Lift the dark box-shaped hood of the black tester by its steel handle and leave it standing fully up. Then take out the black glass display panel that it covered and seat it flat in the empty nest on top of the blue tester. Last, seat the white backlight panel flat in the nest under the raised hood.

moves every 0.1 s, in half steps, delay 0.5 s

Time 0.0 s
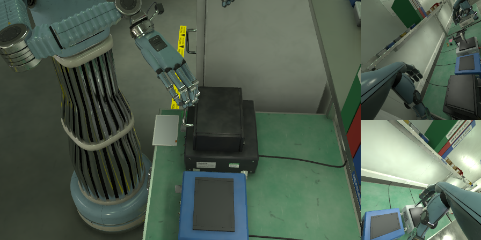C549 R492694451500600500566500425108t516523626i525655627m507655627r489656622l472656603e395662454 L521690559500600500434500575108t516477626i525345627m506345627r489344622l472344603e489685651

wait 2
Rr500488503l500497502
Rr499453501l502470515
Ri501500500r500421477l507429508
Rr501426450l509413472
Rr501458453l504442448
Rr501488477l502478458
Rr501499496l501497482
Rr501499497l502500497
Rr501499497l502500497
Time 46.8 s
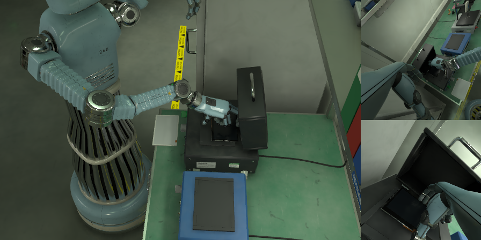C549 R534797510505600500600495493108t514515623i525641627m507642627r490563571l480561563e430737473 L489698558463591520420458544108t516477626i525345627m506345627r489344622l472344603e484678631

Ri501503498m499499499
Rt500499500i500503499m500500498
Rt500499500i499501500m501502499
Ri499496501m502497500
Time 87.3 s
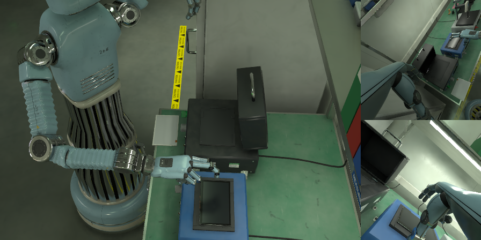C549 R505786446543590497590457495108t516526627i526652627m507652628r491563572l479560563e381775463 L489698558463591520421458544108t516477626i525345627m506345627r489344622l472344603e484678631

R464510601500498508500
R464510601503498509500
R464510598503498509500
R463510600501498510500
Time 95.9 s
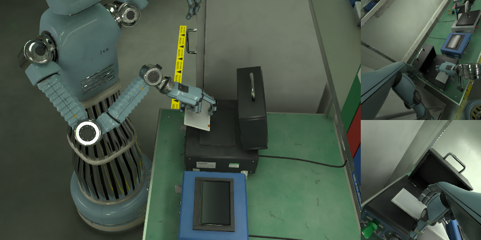C549 R510789518499600500600501493089t516536630i525641628m507643628r490565558l478563551e416772479 L489698558463591520420458544108t516477626i525345627m506345627r489344622l472344603e484678631

hold
hold
hold
R501510499
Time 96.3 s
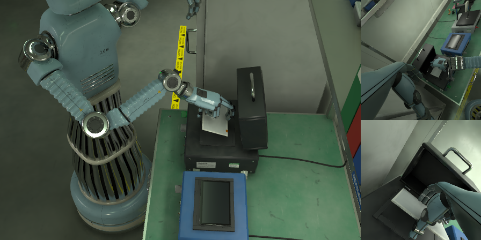C549 R526791513499600500600501493089t516535630i525641628m507643628r490565558l478563551e424765481 L490698558463591520420458544108t516477626i525345627m506345627r489344622l472344603e484678631

R504518499
R503518500
R500512500
R500508500
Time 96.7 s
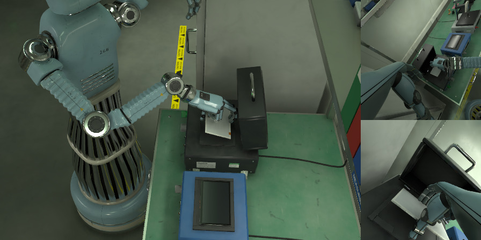C549 R527793512500600500600500493089t516535630i525641628m507643628r490565558l478563551e423766481 L489698558463591520420458544108t516477626i525345627m506345627r489344622l472344603e484678631

R500508500
R500506500501502501500
hold
hold
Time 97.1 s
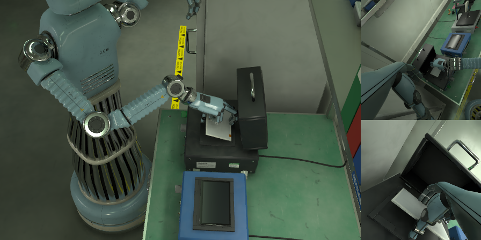C549 R528796512500600500600500493090t516535630i525641628m507643628r490565558l478563551e423767482 L489698558463591520420458544108t516477626i525345627m506345627r489344622l472344603e484678631

Rt500504501i500496501m500496500
R500500497499500499500t501500500i500500499m500500501
R500498497499500493500t500499500i500501500m500501500
R499496499500500489500t500499500
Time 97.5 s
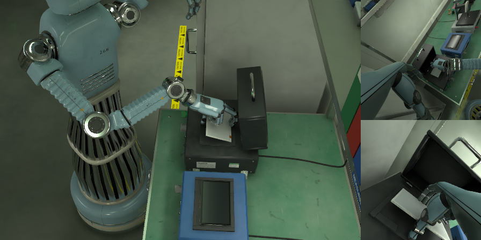C549 R528798512500600500600500493090t516535630i525640628m507643628r490565558l478563551e423768483 L489698558463591520420458544108t516477626i525345627m506345627r489344622l472344603e484678631

R500492500499500482500m500499500
R499490501498500477500
R497488500496500473500i500499500
R494490500498500472500
R494490500499498473500
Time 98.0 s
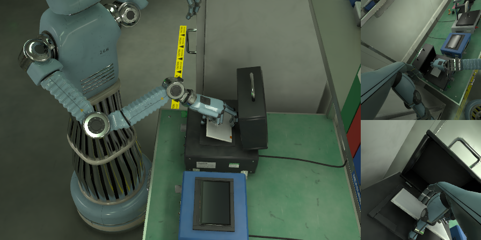C549 R528798511503600500600496492092t516534630i525641627m507644628r490565558l478563551e421770482 L489698558463591520421458544108t516477626i525345627m506345627r489344622l472344603e484678631

R497492500499500476500t500501500r501500500l499500500
R497496500499500482500
R496498501499500484500t500502500
R494498500499500484500
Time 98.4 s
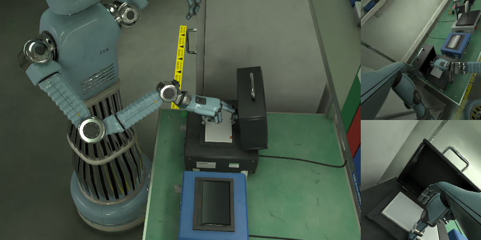C549 R529795511522598498597478493092t516533629i525641628m507643628r490565558l478563551e414777482 L489698558463591520421458544108t516477626i525345627m506345627r489344622l472344603e484678631

R494498500499500487500t500501500
R494498500499500487500t500500499r499500500
R494500500499500490500t500499500
R494500500500500494500t500498500
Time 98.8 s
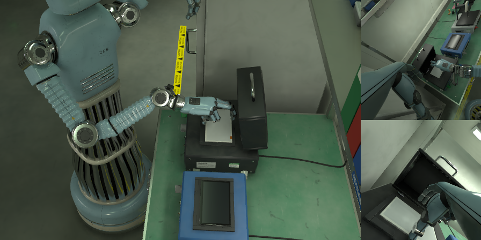C549 R528793511536593498593464493093t515532629i525641628m507643628r491565558l477563551e410781483 L489698558463591520421458544108t516477626i525345627m506345627r489344622l472344603e484678631

Rt500497499
R497504500t500496499
R497504500t499496499
R496504498t500496499
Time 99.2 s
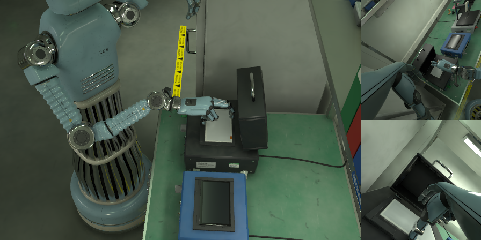C549 R527792512545589497589455494093t515532629i525641628m507643628r491565558l477563551e405785486 L489698558463591520420458544108t516477626i525345627m506345627r489344622l472344603e484678631

R494504500
R492504500t500497499
R492504500t500499500
hold
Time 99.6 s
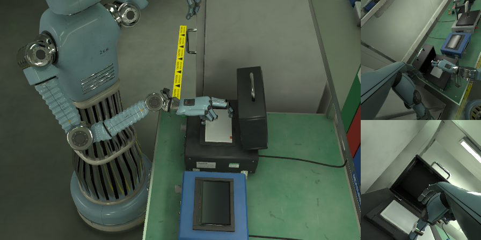C549 R527791512547588497588453494095t515531628i525641628m507643628r490565558l477563551e404787486 L489698558463591520420458544108t516477626i525345627m506345627r489344622l472344603e484678631

Rt500501500
Rt500502500
Rt500503500
R499498499t501498497i500507500m500506500r500500501l501500501
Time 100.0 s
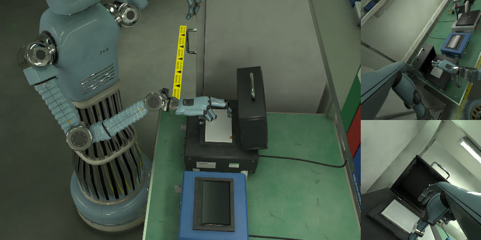C549 R525792512547588497588453494098t515528627i525641628m507643628r490565558l477563551e402787486 L489698558463591520421458544108t516477626i525345627m506345627r489344622l472344603e484678631

R493486501t501496498i500510500m500508499r500499506l502498504
R484472501t501493498r500499505l503498507
R476460498t500498500r500499509l502499504e495486477
R468452492500500503500t500500501l501500502
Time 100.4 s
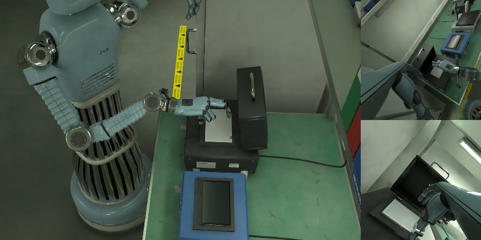C549 R525792512547588497588453494096t515529628i525641628m507643628r490565558l477563551e402787486 L489698558463591520420458544108t516477626i525345627m506345627r489344622l472344603e484678631

R455446482500500508500r500500506l501500502
R443440472501500510500
R434436466500498511500r500500503l501500502
R433436465501498513500t500500499l500500502
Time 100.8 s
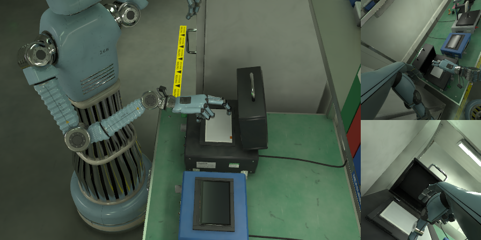C549 R523788512547588497588453494108t516525626i525650628m507651628r491563563l479561556e402787485 L489698558463591520421458544108t516477626i525345627m506345627r489344622l472344603e484678631

R441444471501500513500l500500502
R455456476500500511500l500500502
R476474487l501500502
Rt500499500
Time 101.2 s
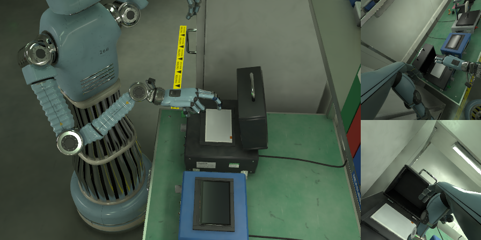C549 R509774506541591497591459494108t516526627i525651628m507651627r491563570l479561559e397779472 L489698558463591520421458544108t516477626i525345627m506345627r489344622l472344603e484678631

hold
hold
hold
R497500500
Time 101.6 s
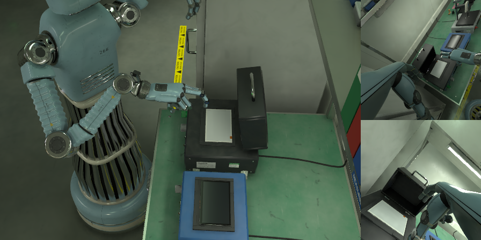C549 R500765501535594497593465494106t516528626i525651628m507651627r491563572l479561561e394773465 L489698558463591520421458544108t516477626i525345627m506345627r489344622l472344603e484678631

hold
hold
R500500500
hold
hold
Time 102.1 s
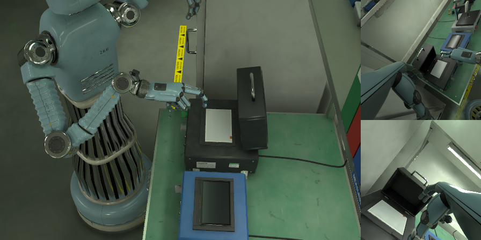C549 R499764501535594497594465494107t516527626i525651628m507651627r491563572l480561562e394772464 L489698558463591520420458544108t516477626i525345627m506345627r489344622l472344603e484678631

hold
hold
hold
hold
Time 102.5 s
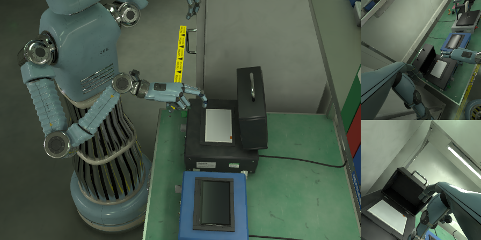C549 R499764501535594497594465494107t516527626i525651628m507651627r491563572l480561562e394772464 L489698558463591520420458544108t516477626i525345627m506345627r489344622l472344603e484678631

hold
hold
hold
hold
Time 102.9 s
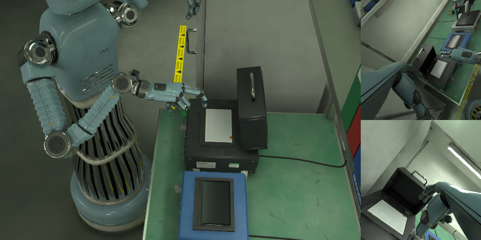C549 R499764501535594497594465494107t516527626i525651628m507651627r491563572l480561562e394772464 L489698558463591520420458544108t516477626i525345627m506345627r489344622l472344603e484678631

done
